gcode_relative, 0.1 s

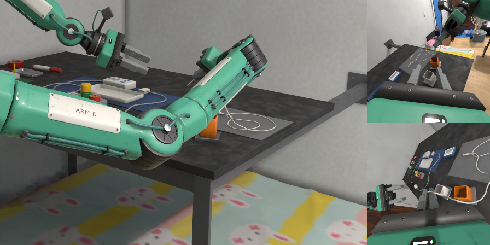R 822 -223 181, 26 87 -41, 60 -48 -64, 5. L 751 -92 204, 65 -64 -41, -75 -52 -40, 40. Camera -430 -1157 570, 75 59 -31, 62 -78 2

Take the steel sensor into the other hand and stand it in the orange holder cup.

T1 G91 G1 X-0.1 Y-2.0 Z-3.3 A-4.0 B-0.2 C-0.8 S0.0
T2 G91 G1 X-2.3 Y4.2 Z0.6
